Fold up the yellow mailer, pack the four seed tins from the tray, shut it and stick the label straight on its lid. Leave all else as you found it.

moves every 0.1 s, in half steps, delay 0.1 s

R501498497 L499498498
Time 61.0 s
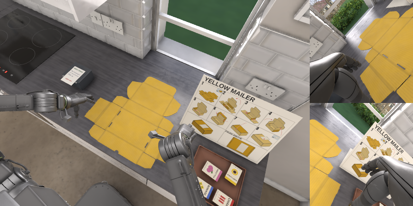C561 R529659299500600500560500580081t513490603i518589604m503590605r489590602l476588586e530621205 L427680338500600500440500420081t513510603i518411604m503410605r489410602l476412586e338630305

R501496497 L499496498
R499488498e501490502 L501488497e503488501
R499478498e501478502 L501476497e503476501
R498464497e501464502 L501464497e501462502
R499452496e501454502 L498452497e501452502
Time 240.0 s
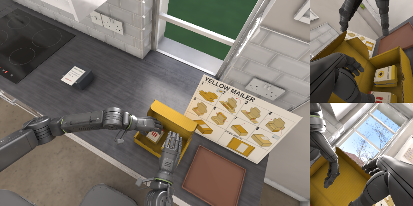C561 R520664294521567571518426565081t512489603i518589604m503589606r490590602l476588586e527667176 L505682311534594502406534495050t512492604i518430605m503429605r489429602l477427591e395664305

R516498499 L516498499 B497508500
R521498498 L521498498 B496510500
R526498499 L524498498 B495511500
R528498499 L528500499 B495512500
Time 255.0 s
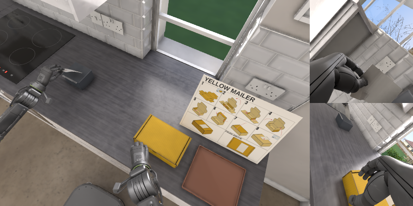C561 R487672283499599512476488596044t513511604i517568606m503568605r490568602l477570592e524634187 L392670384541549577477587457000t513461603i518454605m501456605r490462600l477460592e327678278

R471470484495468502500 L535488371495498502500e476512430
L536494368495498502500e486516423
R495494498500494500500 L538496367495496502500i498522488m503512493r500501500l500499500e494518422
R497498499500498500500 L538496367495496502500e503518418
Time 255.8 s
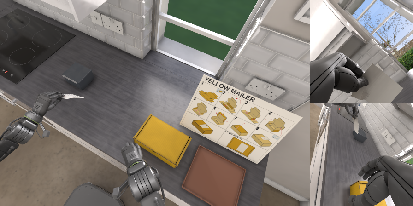C561 R483667281496600508459491591044t513511604i517568606m503568605r490568602l477570592e525633189 L404668341536556575476583450000t515461604i518454605m507456605r490464601l477459592e325683251

L502500484498500501500
Lr499499500l500501500
hold
hold
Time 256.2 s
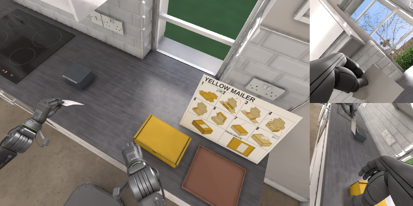C561 R483667281496600508459491591044t513511604i517568606m503568605r490568602l477570592e525633189 L405668338536557574476582449000t514461604i518454605m507455605r490464601l477460592e325683250

B500497500
B501489502
B503478504
B505467506
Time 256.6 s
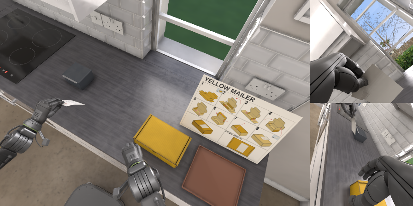C561 R484667280497600508458491591044t513511604i517568606m503568605r490568602l477570592e529633188 L406668337536556574476583449000t514461604i518454605m507455605r490464601l477460592e329683248

R511502495 L511498495 B506457507
B506450508
B507445509
Lt502472484m497512494r500499500l500499500 B508442510
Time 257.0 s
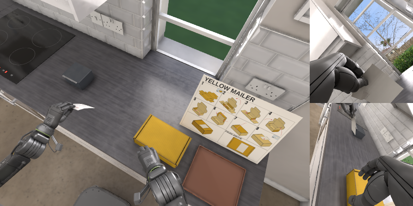C561 R503667276496600508457491590044t513511604i517568606m503568605r490568602l477570592e550633185 L423668331534557575477582448000t514461604i518454605m507455605r490464601l477460592e349683240

B508442510
B507445509
Lm497512493r501502500 B506450509
B506457508
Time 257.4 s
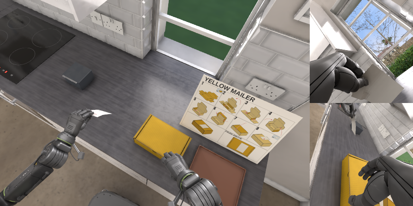C561 R525667272495600508454491588044t513511604i517568606m503568605r490568602l477570592e573633182 L444668324531557576478582448000t514461604i518454605m507456606r490463601l477459592e371683231

B505465506
Lm503510494r500499500l500501500 B503476504
B501488502
hold
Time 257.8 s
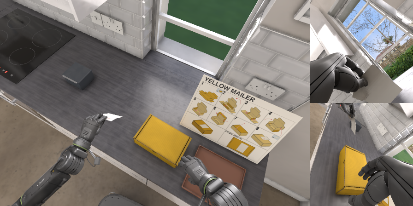C561 R537667269495600508452491587044t513511604i517568606m503568605r490568602l477570592e584634181 L455668320530557577479582447000t513461604i518454605m501456605r491464601l477460592e381683227

Lm503511494r500501499
hold
hold
hold
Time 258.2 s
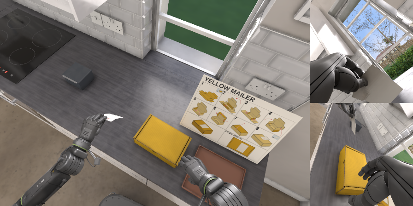C561 R535667270496600508452491587044t513511604i517568606m503568605r490568602l477570592e584633181 L454668321530556577480583447000t514461604i518454605m504456606r491464600l477460592e381683227

hold
hold
hold
R501500504500498500500 L503500497
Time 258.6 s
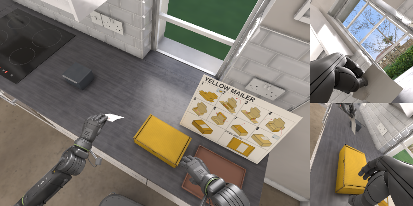C561 R536667269495600508452491588044t513511604i517568606m503568605r490568602l477570592e584633181 L455668320530557577479583447000t514461604i518454605m504456606r491464600l477460592e381683227

R526508531497486497500 L541500490502504499500
R555516563494472496500 L582500481504508501500
R572524589494462494500 L615502476507512502500t502473484i498523487m500512493l500499500
R572532600494460494500 L627502474509514501500e591526510
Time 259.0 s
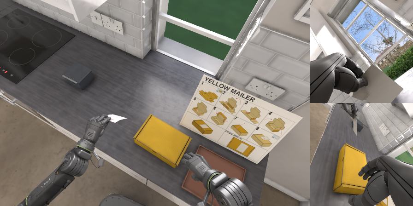C561 R542669276496600505444494583044t513511604i517568606m503568605r490568602l477570592e583639189 L462668319532555577478583449000t514461604i518454605m504456606r491464600l477460592e390687228

R546544605494466494500 L628502473508514499500e582520522
R516556605496474495500e470532617 L628500471508514499500e567512544
R485568599498484494500e464526606 L625500470506514500500e555504565
R467570591 L625500470507514502500e549498582
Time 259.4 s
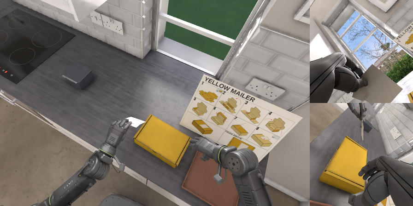C561 R550677293498600501429498571044t513511604i517568606m503568605r490568602l477570592e578646208 L485668314537552577474585455000t513461604i518454605m502456605r491464600l477459592e403689233

R467552561 L627500469507516502500e552492592
R479528531 L628502471509516501500e561490582
L625502470508514499500e576490558
L619502470506514500500
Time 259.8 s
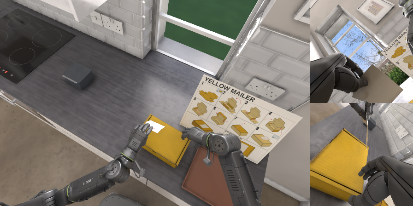C561 R546685303499600501428499569044t513511604i517568606m503568605r490568602l477570592e574649216 L507669310543549576470587461000t513461604i518454605m502456605r491464600l477459592e413688246

L586500478504510501500
R497498499500500500500
hold
Lt502474485l500501500
